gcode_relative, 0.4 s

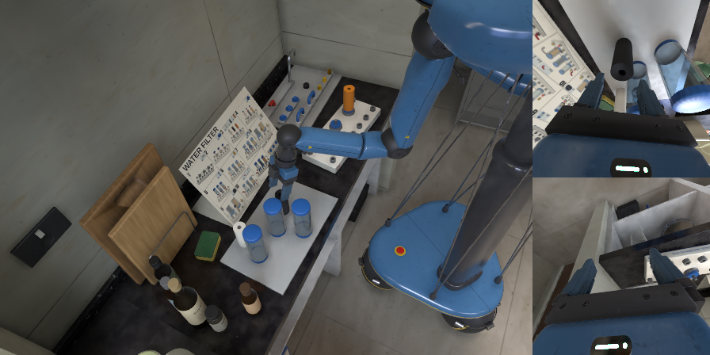R 355 -82 913, 27 13 -95, -43 90 0, 94. L 235 606 905, -3 29 -96, -99 -11 0, 58. Base. Camera -513 856 1988, 59 -17 -79, -44 -89 -13

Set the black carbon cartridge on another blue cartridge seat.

T2 G91 G1 X1.1 Y1.7 Z-7.6
